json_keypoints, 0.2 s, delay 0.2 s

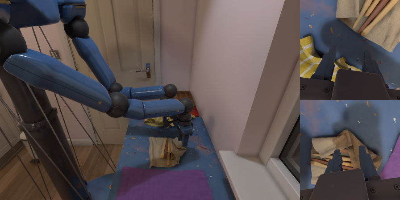R 604 20 897, 0 1 -100, 35 -94 0, 35. L 542 147 912, 0 0 -100, -95 -31 0, 51. Base. Camera 494 -612 1504, -7 87 -48, 100 6 -5
{"right": {"points": [603.9, 19.8, 1017.0, 594.7, 46.0, 897.1, 613.8, -5.1, 896.9]}, "left": {"points": [541.9, 147.0, 1032.3, 507.9, 136.5, 912.4, 575.3, 158.3, 912.3]}, "base": [0.0, 0.0, 0.000]}

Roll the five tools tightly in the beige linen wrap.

{"right": {"points": [594.3, 4.6, 1028.2, 577.9, 28.1, 908.1, 611.5, -18.7, 908.2]}, "left": {"points": [566.7, 128.9, 1036.9, 539.0, 113.7, 916.9, 593.4, 145.1, 916.8]}}
